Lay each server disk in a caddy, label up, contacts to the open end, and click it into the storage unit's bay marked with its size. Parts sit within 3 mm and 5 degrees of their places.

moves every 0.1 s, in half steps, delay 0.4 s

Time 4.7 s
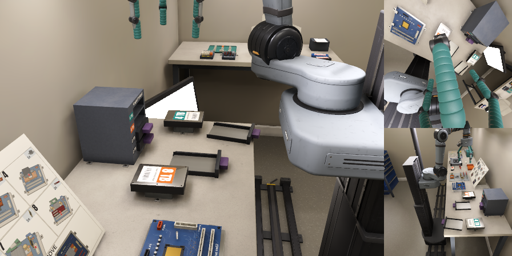C527 R485536437497600509407494536128e541475449

hold
B500504500
B500514500
B500528500
B501541500
B501551500
B501558500
B501561500
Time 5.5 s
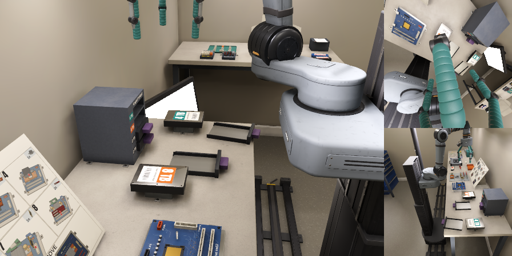C527 R484536432497600509407494536128e540475444

B501562500
B501558500
B500551500
B500541500
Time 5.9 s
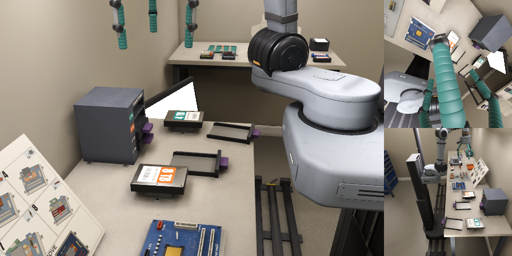C527 R480537407497600509407494536128e537475420

B501529500
B501515500
hold
hold
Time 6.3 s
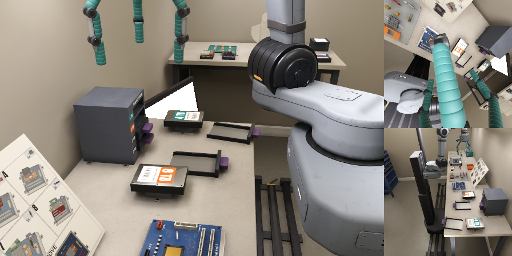C527 R477536384497599510407494536128e533475397

hold
hold
hold
hold
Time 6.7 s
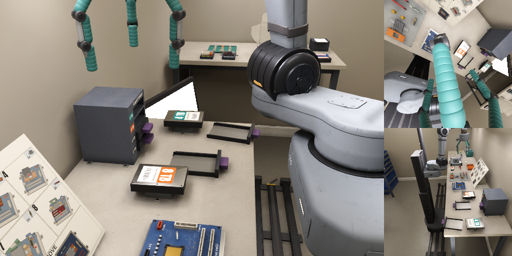C527 R476537381497600509407494536128e533475394

hold
hold
hold
hold
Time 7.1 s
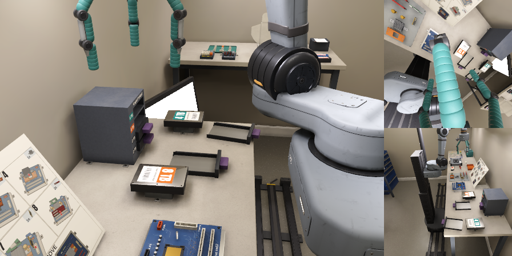C527 R476537381497600509407494536128e533475394

R500502500
R500510500e500510500
R500520500e500522500
R500532500e500534500
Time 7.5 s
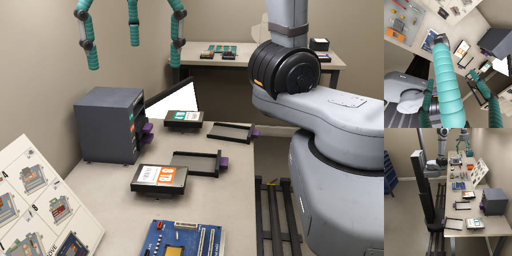C527 R476536381497600509407494536128e533475394

R500540500e500540500
R500550500e502542500
R500552500e502542500
R500550500e502542500
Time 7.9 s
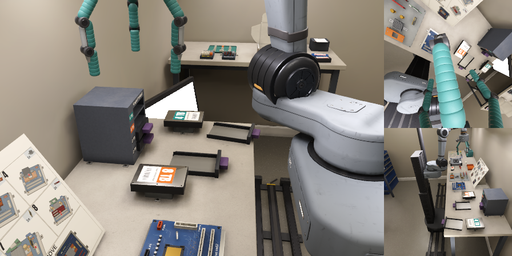C527 R476541381497600509407494536128e533479394

R500544500e500542500
R500540500e500542500
R500538500e500542500
R500540500e500542500
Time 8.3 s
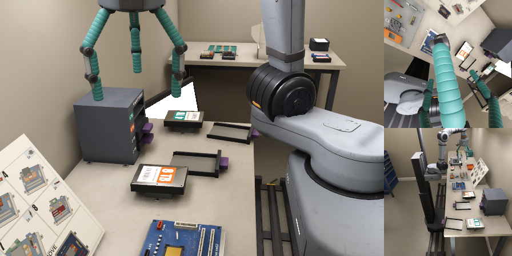C527 R476552381497600509407494536128e533488394

R500542500e500542500
R500542500e500542500
R500540500e500542500
R500542500e500542500
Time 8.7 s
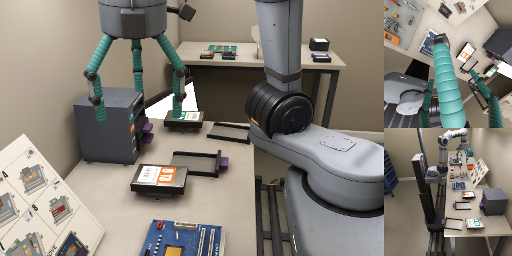C527 R476560381497600509407494536128e533497394

R500542500e500542500
R500540500e500542500
R500540500e500542500
R500542500e500542500
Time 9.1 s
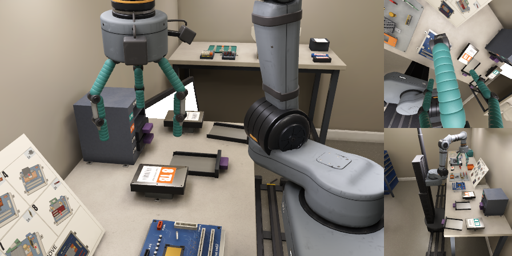C527 R476570381497600509407494536128e533506394

R500542500e500542500
R500540500e500542500
R500538500e500542500
R500530500e498540500
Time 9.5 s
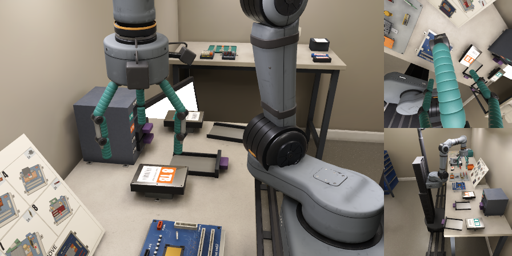C527 R476579381497600509407494536128e533515394

R500522500e498532500
hold
hold
hold
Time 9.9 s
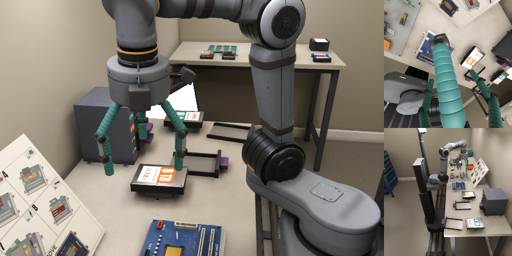C527 R476587381497600509407494536128e533524394

hold
R504510517500498498500
R507518537500494498500
R510528560499490496500
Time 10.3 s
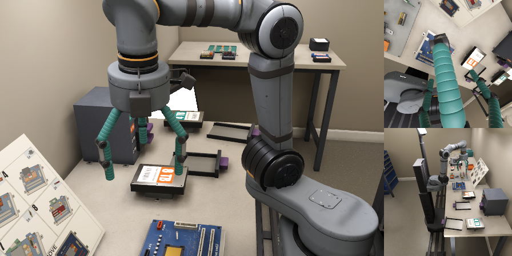C527 R476588381497600509407494536128e533526394

R512534577499488496500
R515540584499486496500
R516540586497486495500
R516540588497488497500
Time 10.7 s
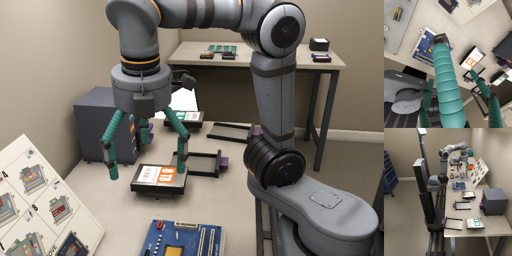C527 R477591388499600509405496532128e535526397

R516540588497488497500
R516540586496490499500
R514542586496492501500
R514550579496492501500
